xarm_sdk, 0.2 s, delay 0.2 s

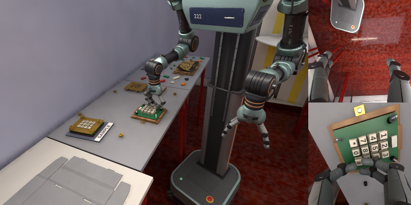R 237 -246 44, 0 0 -100, 12 -99 0, 6, tips 0 -14 130, 12 11 131, -12 6 130. L 262 250 115, 0 0 -100, -21 98 0, 126, tips 0 75 145, 12 -74 147, -12 -74 147. Base. Camera 861 383 621, -59 -61 -53, -69 72 -6
right.set_servo_cartesian([236.7, -246.0, 44.3, 179.8, 0.0, 6.6])
right.set_gripper_position(39)
right.move_thumb(0.0, -14.4, 130.4)
right.move_index(11.5, 11.3, 131.3)
right.move_middle(-11.5, 5.7, 129.9)
left.set_servo_cartesian([262.2, 250.2, 115.3, 179.9, 0.0, -167.8])
left.set_gripper_position(850)
left.move_thumb(0.0, 75.1, 145.4)
left.move_index(11.5, -74.1, 146.5)
left.move_middle(-11.5, -74.1, 146.5)
base.move(0.0, 0.0, 0.0)

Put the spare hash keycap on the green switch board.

right.set_servo_cartesian([236.3, -245.5, 42.8, 179.9, 0.1, 8.1])
right.set_gripper_position(0)
right.move_thumb(0.0, -12.0, 129.1)
right.move_index(11.5, 6.6, 128.8)
right.move_middle(-11.5, 5.6, 129.9)
left.set_servo_cartesian([262.2, 250.2, 115.3, 179.8, 0.1, -167.8])
base.move(-0.1, -0.2, 0.0)
